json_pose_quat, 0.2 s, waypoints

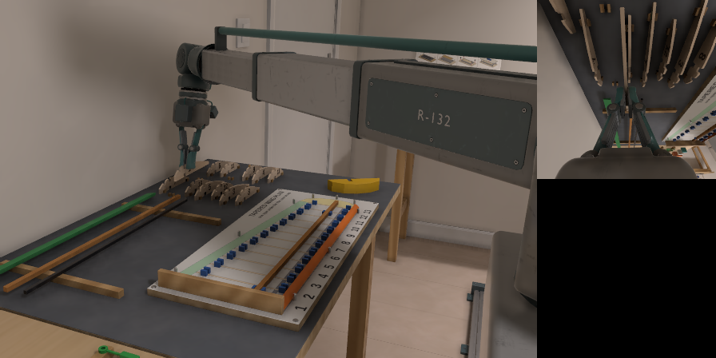R 786 -514 75, -1 21 -98, -100 -3 0, 3. Camera 171 502 397, 36 -89 -29, -92 -39 2
{"arm": {"position": [0.786, -0.514, 0.075], "rotation": [0.073, -0.714, 0.693, 0.076], "gripper": 0.003}}

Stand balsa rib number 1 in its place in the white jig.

{"arm": {"position": [0.745, -0.465, 0.085], "rotation": [0.066, -0.774, 0.624, 0.083], "gripper": 0.000}}
